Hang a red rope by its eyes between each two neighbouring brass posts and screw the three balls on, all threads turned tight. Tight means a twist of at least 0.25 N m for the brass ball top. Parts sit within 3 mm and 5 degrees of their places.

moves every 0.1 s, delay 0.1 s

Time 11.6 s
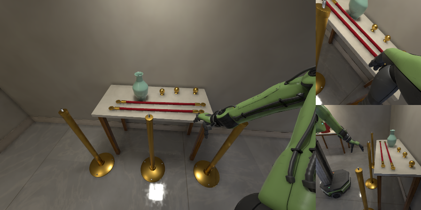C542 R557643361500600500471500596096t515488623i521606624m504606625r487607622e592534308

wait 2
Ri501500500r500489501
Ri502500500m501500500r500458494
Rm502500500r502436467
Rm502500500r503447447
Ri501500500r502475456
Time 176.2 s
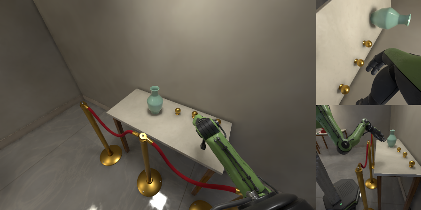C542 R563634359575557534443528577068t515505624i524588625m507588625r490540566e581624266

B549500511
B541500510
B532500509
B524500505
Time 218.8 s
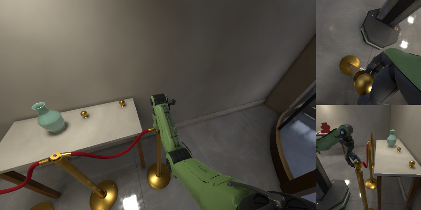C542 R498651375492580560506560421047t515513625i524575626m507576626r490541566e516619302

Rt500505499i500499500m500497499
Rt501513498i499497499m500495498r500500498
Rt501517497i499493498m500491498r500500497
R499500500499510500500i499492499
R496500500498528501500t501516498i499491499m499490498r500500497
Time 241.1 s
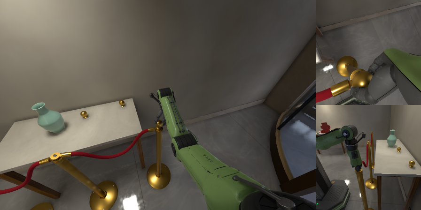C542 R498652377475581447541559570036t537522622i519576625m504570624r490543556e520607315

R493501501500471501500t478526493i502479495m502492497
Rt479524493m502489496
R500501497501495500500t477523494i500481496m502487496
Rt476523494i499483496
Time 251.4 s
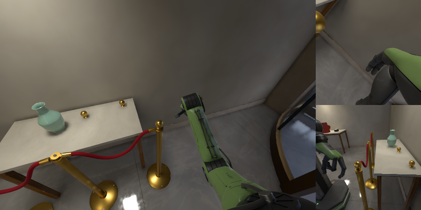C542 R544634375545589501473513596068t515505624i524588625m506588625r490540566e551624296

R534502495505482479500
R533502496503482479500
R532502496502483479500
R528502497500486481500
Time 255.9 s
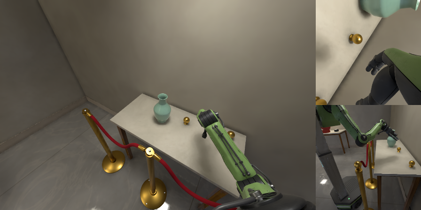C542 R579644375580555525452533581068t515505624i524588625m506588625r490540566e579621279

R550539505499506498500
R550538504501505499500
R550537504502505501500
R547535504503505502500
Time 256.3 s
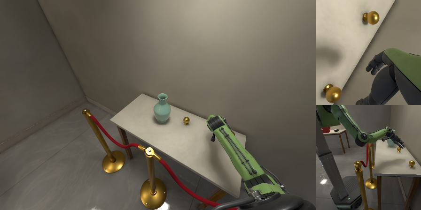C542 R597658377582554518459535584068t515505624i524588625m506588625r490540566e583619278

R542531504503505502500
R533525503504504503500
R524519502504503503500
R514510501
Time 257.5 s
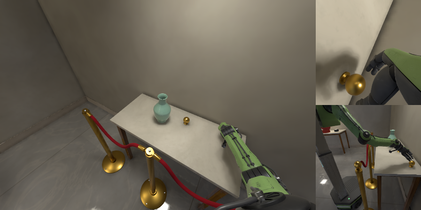C542 R622679379581557514465528589068t515505624i524588625m506588625r490540566e581617284

R508515502
R507513501500500501500
R505510501
R503505501
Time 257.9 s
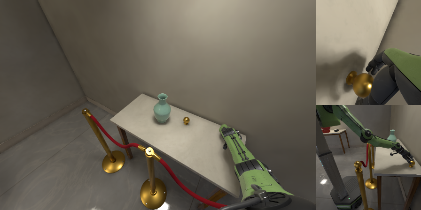C542 R625685380581557514464528589068t515505624i524588625m506588625r490540566e578616290

hold
hold
hold
Rt500505500i500495500m500495500
hold
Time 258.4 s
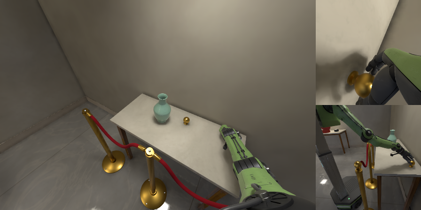C542 R626686380581557515464528589067t515506624i524587625m506587625r490540566e576616292

Rt500505500i500495500m500495500
Rt500505500i500495500m500495500
Rt500505500i500495500m500495500
Ri500495500m500495500
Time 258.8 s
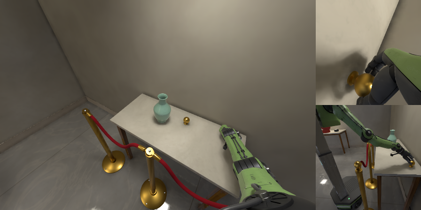C542 R626686380581557515464528589055t515511624i524581625m506581625r490540566e576616292

Rt500504500i500495500m500495500
Rt500504500i500495500m500495500
Rt500499500i500495500m500495500
R500500500i500495500m500495500
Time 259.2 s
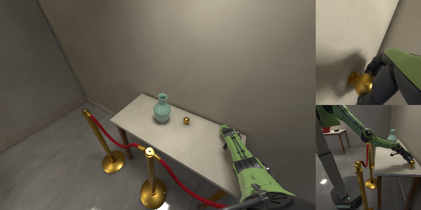C542 R626686380581557514464528589046t515515624i524576625m506576625r490540566e577616292

Rt500503500i500499500m500499500
Rt500512499i499498499m500498499r500500498
Rt501519497i499496499m500496498r500500497
Rt501518497i499494499m500494498
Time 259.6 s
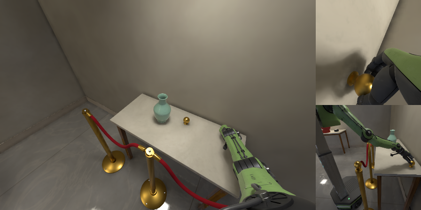C542 R626686380581557514464528589044t515515624i524574625m506575625r490540565e577616292

R500495500t501517497i499491499m500491498r500500497
R500486500500501499500r500500497
R499474500500501498500t500515498
R495462500501500496500r500500497
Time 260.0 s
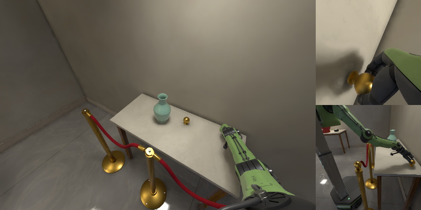C542 R625681380582556514465529589043t516517624i524575626m507575625r490540561e579616288

R484456500500498495500
R469455501499495495500t500516497r500501497
R454463502497492495500
R444473502496490496500
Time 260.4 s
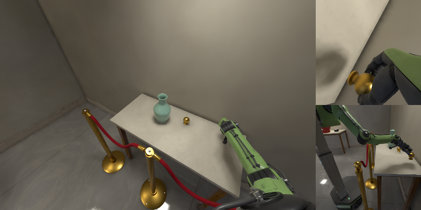C542 R617665381584551517463531587043t516516624i523574626m506574625r490541558e585615282

R439481502496488498500r500501498
R438484503496487498500
R438485503497487499500
R437485503498487501500r500501499
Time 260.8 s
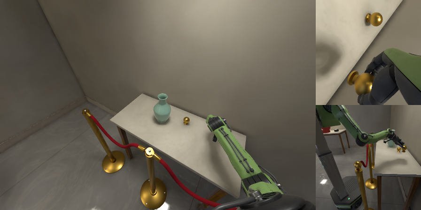C542 R592657382582549529450538578043t516516624i523574626m506575625r490542556e581620279

R437486502499488502500
R438485502499488502500
R439485502500487502500
R439485502500487503500
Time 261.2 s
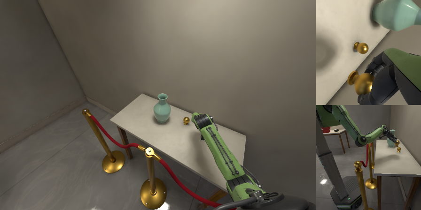C542 R566651383575552542436538567043t516516624i523574626m506575625r490543556e570626280

R438486502500487503500
R438486502500488504500
R438486502501488504500
R438485502501487504500
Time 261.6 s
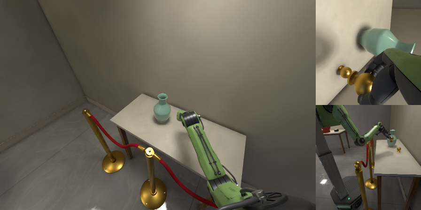C542 R541645384563555555423534554043t516516624i523574626m506575625r490543556e554631282

R439485502501487503500
R439485502501487503500
R440486502500487503500
R442487502500487502500
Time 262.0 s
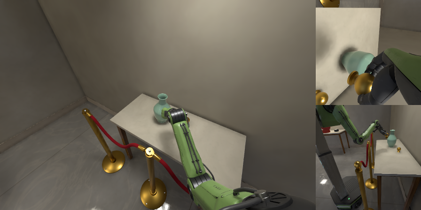C542 R515640385549557566413530539043t516516624i523574626m506575625r490543556e536633284

R448487502500488502500
R457490501500490501500
R470493500500493501500
R485496500
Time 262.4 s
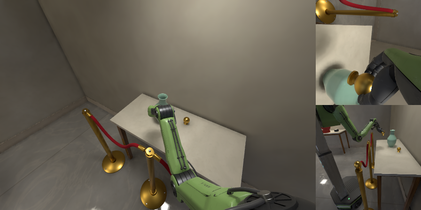C542 R494635387536558573407528524043t516516624i523574626m506575625r490543556e519630287

R496499499500499500500
hold
hold
hold
hold
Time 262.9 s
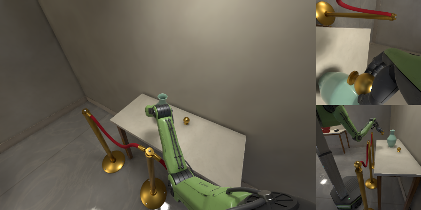C542 R493635387536558574407528523043t516516624i523574626m506575625r490543556e518630287

hold
R500500499
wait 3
B496500502
B485500509
B470499520
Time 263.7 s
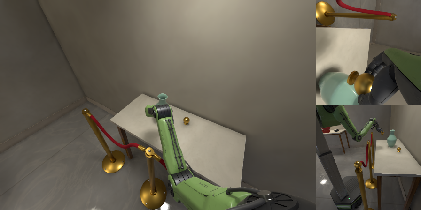C542 R493635386536558573407528523043t516516624i523574626m506575625r490543556e518630285

R501497496 B455498537
B445497547
R498497497 B440496548
B441496547
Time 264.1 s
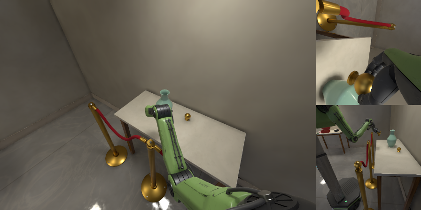C542 R493635386535558573407528523043t516516624i523574626m506575625r490543556e518630286

B446496542
R501500501 B456496533
B470497523
R500501502 B485497511
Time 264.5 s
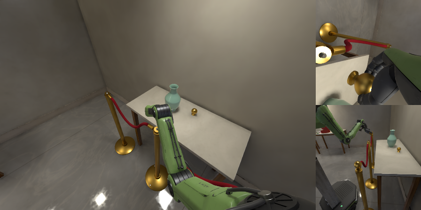C542 R493634387535557574407528523043t516516624i523574626m506575625r490543556e517630287

hold
hold
R500501501500500500500
hold
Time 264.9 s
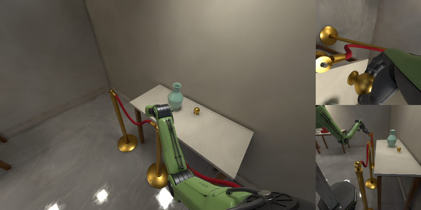C542 R493635386535558574407528523043t516516624i523574626m506575625r490543556e518630286

hold
hold
hold
R503504490 B500500500
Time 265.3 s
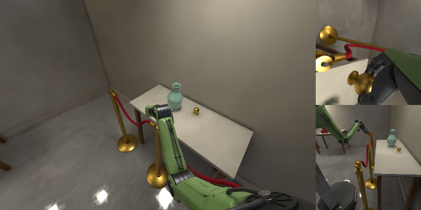C542 R493634386535557574407528523043t516516624i523574626m506575625r490543556e518630287

R506508479t499516497i500492498
R507515474
R506519478499500500500
R504522487
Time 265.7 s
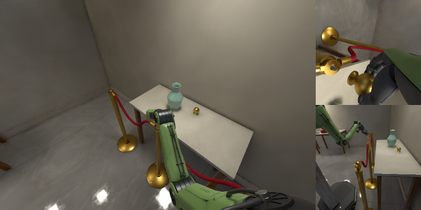C542 R495639379535558574407528523043t515516624i524574625m507575625r490543556e520634277

R502519496
R501512500
R500504500
hold
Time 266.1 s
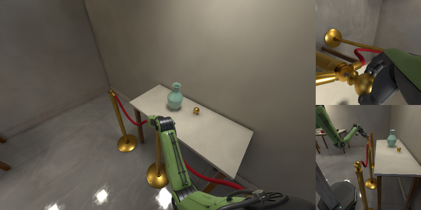C542 R496646376536558573407528523043t515516624i524574625m507575625r490543556e521635274

hold
Rt501516498
hold
hold
R500499501
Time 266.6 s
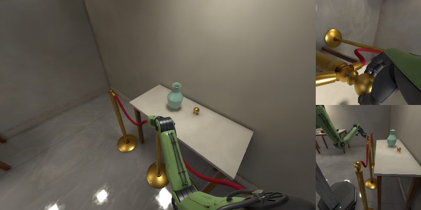C542 R496646376536558573407528523043t515516624i524574625m507575625r490543556e521635274

hold
hold
hold
R500502499502500500500
R501504499503500500500t502517497m499491497
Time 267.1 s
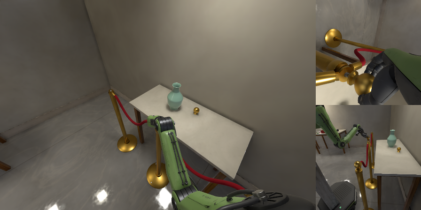C542 R496646377536558573407528523043t515516624i524574625m507575625r490543556e521635275

R501506499
R500505500501500500500
R499505500
R499505499
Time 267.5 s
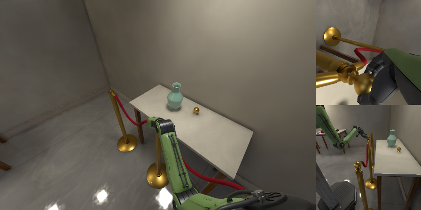C542 R496648377535556575407527524043t516516624i524574625m506574625r490543556e521636273

R500504499
R500504499
R500504500
R500504500
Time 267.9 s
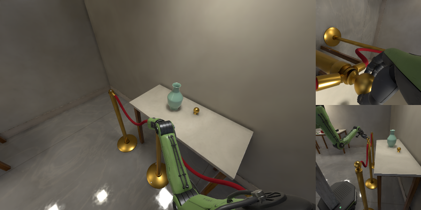C542 R496650377535556575407527524043t516516624i524574625m506574625r490543556e521636272

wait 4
Rt501516498m500492498
Rt501507499i500496499m500496499
Rt500499500i500501500m500501500
Rt500498500i500502500m500502500
Rt500497500i500503500m500503500
Rt500497500i500504500m500503500
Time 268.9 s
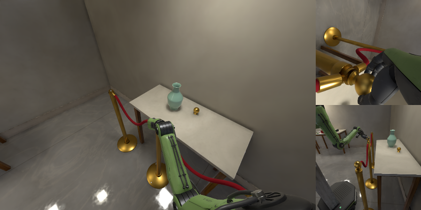C542 R496651377536556575407527524046t515514624i524575625m506576625r490543556e522636272

Rt500495500i500507500m500507500r500499503
Rt500497500r500498506
Rr500498508
hold
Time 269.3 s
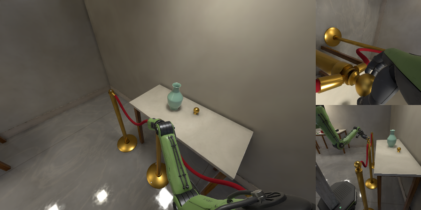C542 R496651377536556575407527524057t515510624i524582625m506583625r490541560e522636272

Ri499501500r500499504
R500500500498495494500r500500503
R500500500495488485500
R500500500492480477500r500500501
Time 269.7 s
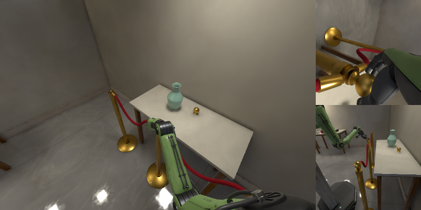C542 R496651377535555575408533519058t515510624i523583625m506584625r490540565e521636274

R501499500489475473500
R502499499487471472500
R502499500486469474500
R502499500485468476500
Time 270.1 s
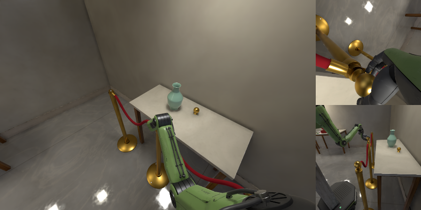C542 R496651376529555578423562485058t515510624i523583625m506584625r490540566e519632281

R503498501484467478500
R503498501483466480500
R503497501482464483500
R503497501484466486500
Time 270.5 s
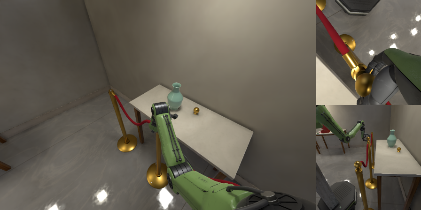C542 R497651377511565575464573442058t515510624i523583625m506584625r490540566e517626293

R503498502486469490500
R502499501490478494500
R500499500495489497500
hold
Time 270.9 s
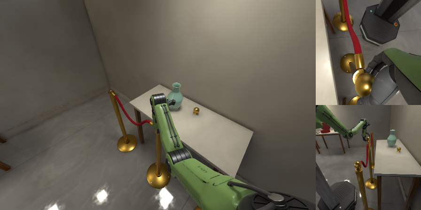C542 R497650376493579561504562421058t515510624i523583625m506584625r490540566e516619302

hold
R500500500t500501500i500499500m501499500
Rt500505500i500495500m501495500
hold
Rt500505500i500495500m500495500
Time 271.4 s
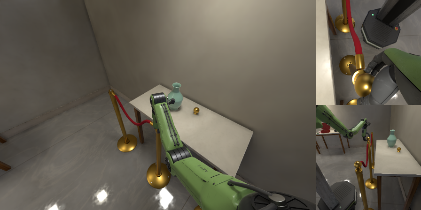C542 R497650376492579560507561421054t515512624i523581625m507581625r490540566e516618303

Rt500504500i500496500m500495500
Rt500499500i500496500m500495500
Ri500496500m500495500
Rt500503500i500499500m500499500
Rt501511499i500498500m500498499r500500498
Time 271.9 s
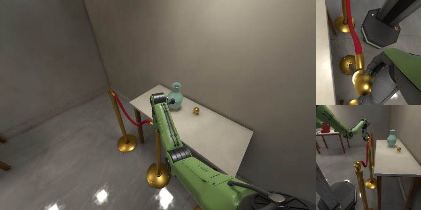C542 R497650376492580560507561421048t515513624i523576625m507575625r490540566e516618303

Rt501516498i500495499m499494498r500500497
Rt501516498i499493499m499492498
R499500500499512500500t501516498i499491499m499491498r500500497
R497500500498531501500m500491498r500500497
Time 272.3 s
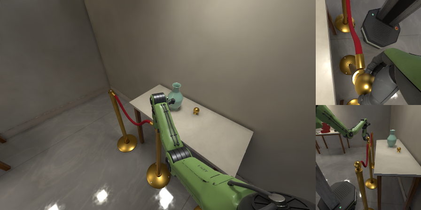C542 R497650376492579560506561421045t514516624i523576625m506575625r490540563e516618303

R494500501497547501500
R493500503497556500500t504516498r500500497
R494500504497560500500
R494500505498561499500r500501497
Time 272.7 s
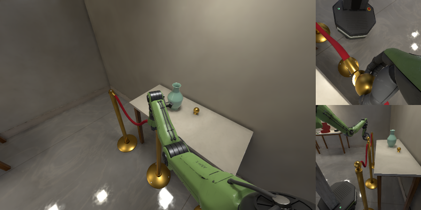C542 R497650377530582549454558433044t513516624i524576626m506576625r490540560e513614307

R495500506498561499500
R497501506499561499500
R498501506499561498500i499490498m500490497r500501499
R500501506499561498500
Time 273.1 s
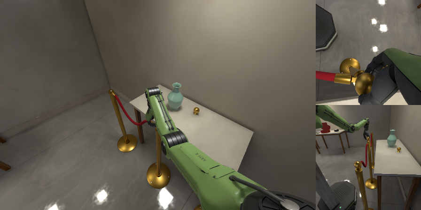C542 R496650378558582506419558491044t515517624i524576626m506576625r490541557e511606313

R501501505500561498500
R503501505501561498500r499501499
R504500504501561498500
R505500503501562498500
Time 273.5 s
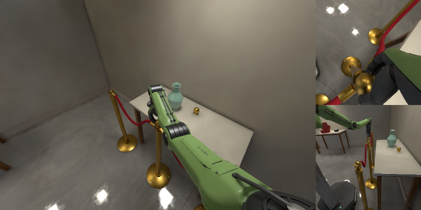C542 R496650378544580459441560554044t515516624i524576625m507575625r490543556e513599318

R506500501501561498500
R507500500502561498500
R507500499502561498500
R507500497502561499500
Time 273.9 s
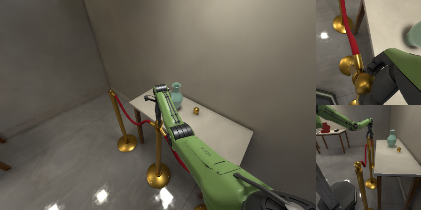C542 R497650378493580441514559579044t514516624i524576625m507576625r489543556e518603317

R506500496503561499500
R506500494503561499500
R505500493503561500500
R504500493503561500500t505515498
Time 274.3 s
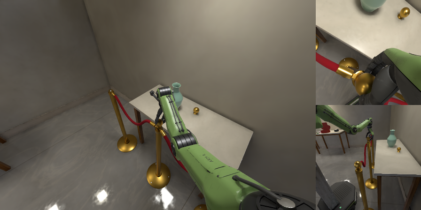C542 R497650378456582464566557549044t513517624i524576625m507576625r489543556e521609313

R502500492503561501500
R501501492502561502500
R499501493502560503500
R498501493503561504500
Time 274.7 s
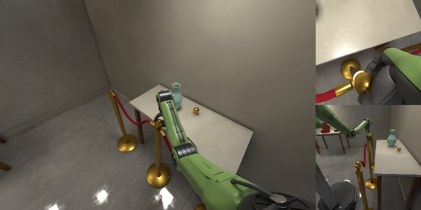C542 R497650377444581514580558483044t516517624i524576625m507576625r489543556e521617306

R497501494502557504500
R497501496500553504500
R497500498499538503500
R498500499500519501500t501517497m499492499
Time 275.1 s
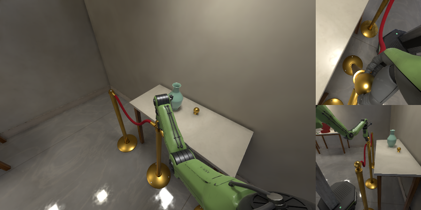C542 R497651377467578553543562434044t516516625i524575625m507575625r489543556e519620302

hold
hold
R499500500500499500500t502516497i499492499m500493498
Rt501508499i500496499m500497499
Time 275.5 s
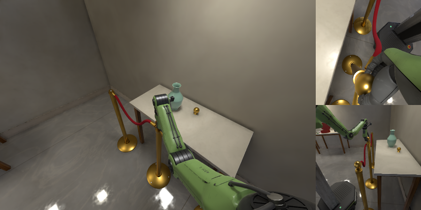C542 R497651377471578555536562431044t515515625i523575625m506575625r489543556e518620302

R500500500500497500500t500499500i500501500m500501500
R501500501501493500500t500499500i500502500m500502500
R501500501501485499500t500497500i500503500m500503500
R502499502500468497500t500497500i500504500m500504500
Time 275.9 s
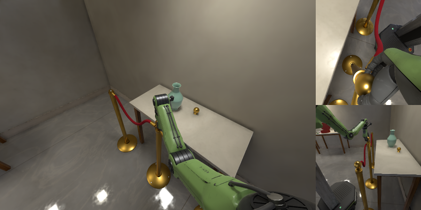C542 R497651377466578552544562436048t515513625i524577625m506577625r489543556e519620302

R503499504499452496500t500495500i500506500m500506500r500499503
R504499506499444496500t500497500r501498506
R503500506498442496500r501497507
R501500507497441497500r501499506
